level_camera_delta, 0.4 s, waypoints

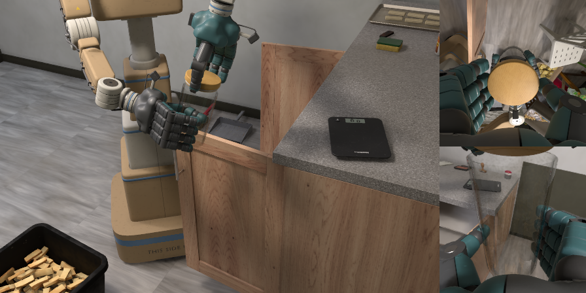R -101 743 1198, 92 29 -26, -23 -14 -96, 87, tips 0 -60 180, 43 53 184, 14 53 184, -14 53 184, -43 53 184. L -67 595 1214, -29 95 -7, -27 -15 -95, 90, tips 0 62 180, 43 -55 183, 14 -55 183, -14 -55 183, -43 -54 183. Camera 1243, -2 56 83, 100 4 0

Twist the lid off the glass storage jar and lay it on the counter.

R500499500500500500485t500526497i500488499m500488499r500488499l500488499 L512494506500501501485t500473498i500513499m500514499r500514499l500513499
